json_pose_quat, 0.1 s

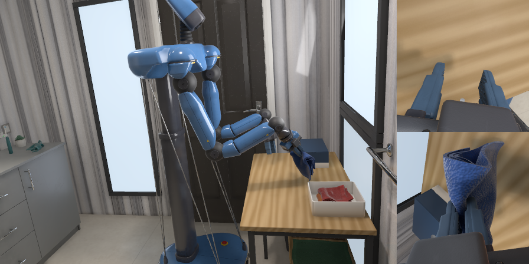R 581 -27 162, 45 42 -78, -57 -54 -62, 11. L 406 222 82, 14 -24 -96, -38 -91 17, 45. Base. Camera 639 -1604 712, -34 91 -25, 94 32 -11
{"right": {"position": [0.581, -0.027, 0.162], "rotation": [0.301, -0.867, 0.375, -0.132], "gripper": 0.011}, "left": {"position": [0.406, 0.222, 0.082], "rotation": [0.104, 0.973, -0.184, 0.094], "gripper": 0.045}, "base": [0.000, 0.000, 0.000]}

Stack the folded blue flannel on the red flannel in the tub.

{"right": {"position": [0.605, -0.040, 0.171], "rotation": [0.296, -0.833, 0.441, -0.157], "gripper": 0.008}}
